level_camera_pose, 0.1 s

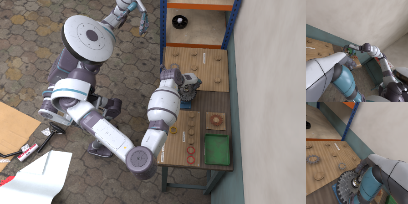R 158 1400 844, 0 100 1, 91 0 42, 80, tips 21 7 153, 34 107 154, 9 106 154. L -149 1190 1128, -52 32 -80, -86 -20 48, 119, tips 21 14 152, 30 -130 154, 6 -130 154. Base. Camera 2341, -2 88 48, 100 2 0
R539850461500600501591500542080t500500500i500500500m500500500 L463798532448532420414480548119t500500500i500500500m500500500 B500500500

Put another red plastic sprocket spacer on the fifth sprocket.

R539850461500600501591500542076t500503500i500499500
